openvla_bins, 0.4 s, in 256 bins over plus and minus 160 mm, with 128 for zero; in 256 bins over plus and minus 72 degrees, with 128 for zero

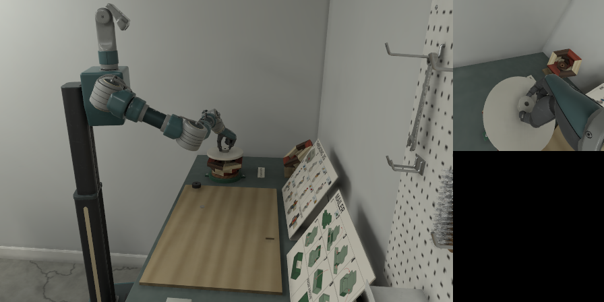R -5 -15 1854, -10 84 54, 88 -17 44, 21, tips 15 21 124, 15 70 125, 7 45 62, -10 43 56, -22 42 51. Base. Camera 1648, 0 -94 -35

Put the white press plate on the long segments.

128 130 129 128 128 128 17 128 128 128 128 128 128 128 128 128 128 128 128 128 128 128 128 128 128
